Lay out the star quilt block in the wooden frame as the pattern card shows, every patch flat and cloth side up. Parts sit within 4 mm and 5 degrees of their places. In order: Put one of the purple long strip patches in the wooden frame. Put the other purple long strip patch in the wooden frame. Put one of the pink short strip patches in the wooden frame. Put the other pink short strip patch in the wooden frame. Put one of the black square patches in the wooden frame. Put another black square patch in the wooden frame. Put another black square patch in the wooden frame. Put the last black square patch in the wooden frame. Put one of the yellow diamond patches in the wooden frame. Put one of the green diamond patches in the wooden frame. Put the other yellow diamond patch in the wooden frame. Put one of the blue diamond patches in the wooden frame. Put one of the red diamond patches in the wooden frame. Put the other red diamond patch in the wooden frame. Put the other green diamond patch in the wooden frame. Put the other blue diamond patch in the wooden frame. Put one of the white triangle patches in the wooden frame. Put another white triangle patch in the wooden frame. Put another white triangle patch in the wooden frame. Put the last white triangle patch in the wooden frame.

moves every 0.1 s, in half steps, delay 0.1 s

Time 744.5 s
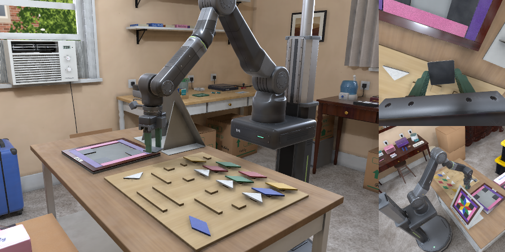C514 R464593529501600500550500587053e523465548

R434502578502516501500
R434502578502516501500
R434502578500516500500
R434504578500516500500
R435506576502516501500
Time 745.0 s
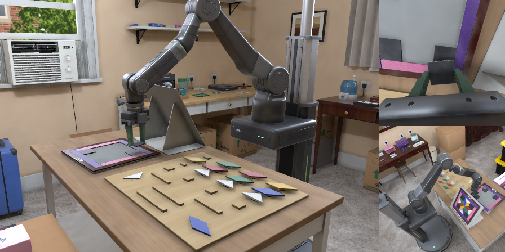C514 R447594548501600500561500579053e511471559

R435508576502516501500
R436510577499516502500
R440514572499516502500
R446516565502514501500
R457518550502512501500
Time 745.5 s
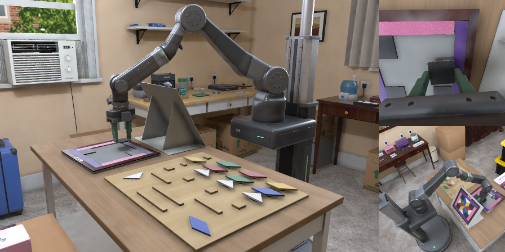C514 R430598568500600500572500569053e501480570

R468520539502508501500
R482516524502506501500
R490510513
R496504505499502502500
hold
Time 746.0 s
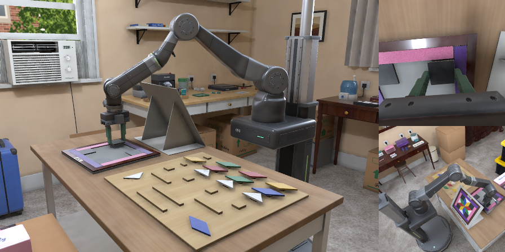C514 R424602574500600500575500566053e497485573

R503498500
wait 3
R504498498
R505498496
hold
hold
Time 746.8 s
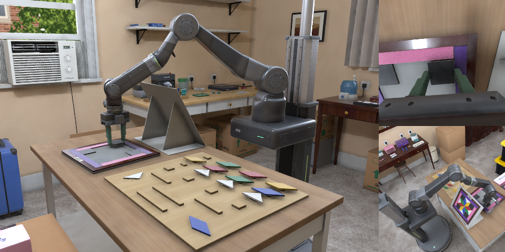C514 R424602574500600500576500565053e497485573

hold
R503502500
R506508499
R506510499
R503506500
R503502502
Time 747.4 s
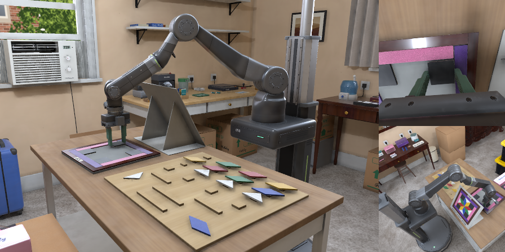C514 R425604573500600500576500565053e496486573

R504498505500500500510
R502498504500500500504
hold
hold
hold
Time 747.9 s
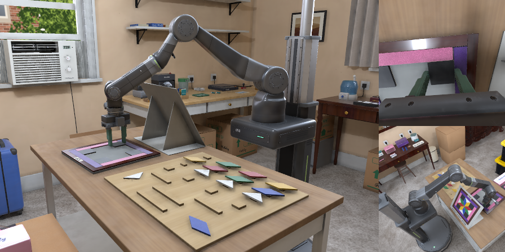C514 R425604574500600500576500565064e496486573

hold
hold
hold
R506478499
R510460493500500500487
R527446478
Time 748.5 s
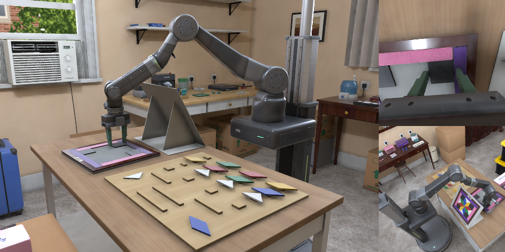C514 R425602574500600500576500565047e498483573

R543448460500502500500
R561456443
R571470433500502500500
R577480428
R578488426500502500500
